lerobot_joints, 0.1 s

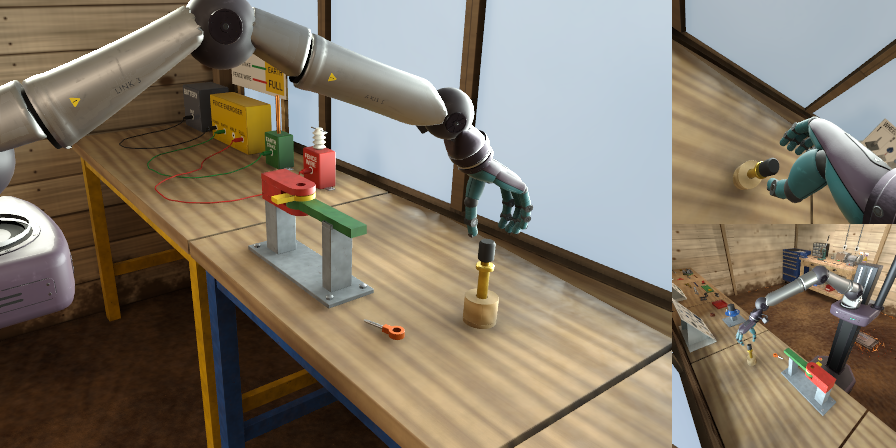R joints 17 67 -9 45 21 33 -17, 784 -235 986, 0 0 -100, 97 -24 0, 52, tips 15 13 125, 21 80 125, 4 81 126, -13 81 122, -27 83 109. Torso joints 765. Base. Camera -19 -823 1381, 58 72 -38, 78 -62 0
{"j1.pos": 16.6, "j2.pos": 66.7, "j3.pos": -9.5, "j4.pos": 44.7, "j5.pos": 20.6, "j6.pos": 32.9, "j7.pos": -17.4, "grip.pos": 55, "thumb_x.pos": 14.9, "thumb_y.pos": 13.1, "thumb_z.pos": 124.6, "index_x.pos": 21.2, "index_y.pos": 80.2, "index_z.pos": 125.1, "middle_x.pos": 3.6, "middle_y.pos": 80.7, "middle_z.pos": 125.6, "ring_x.pos": -12.8, "ring_y.pos": 80.8, "ring_z.pos": 121.9, "little_x.pos": -27.3, "little_y.pos": 82.7, "little_z.pos": 109.3, "t1.pos": 765.4, "forward.pos": 0.0, "left.pos": 0.0, "turn_left.pos": 0.0}

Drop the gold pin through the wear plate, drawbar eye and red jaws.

{"j1.pos": 16.9, "j2.pos": 68.6, "j3.pos": -8.6, "j4.pos": 44.7, "j5.pos": 20.8, "j6.pos": 31.1, "j7.pos": -18.4, "grip.pos": 44, "thumb_x.pos": 14.9, "thumb_y.pos": 18.1, "thumb_z.pos": 124.5, "index_x.pos": 21.3, "index_y.pos": 76.0, "index_z.pos": 125.1, "middle_x.pos": 3.6, "middle_y.pos": 74.7, "middle_z.pos": 125.6, "ring_x.pos": -12.8, "ring_y.pos": 76.7, "ring_z.pos": 121.8, "little_x.pos": -27.3, "little_y.pos": 78.8, "little_z.pos": 109.3, "t1.pos": 765.4, "forward.pos": 0.1, "left.pos": 0.2, "turn_left.pos": 0.0}
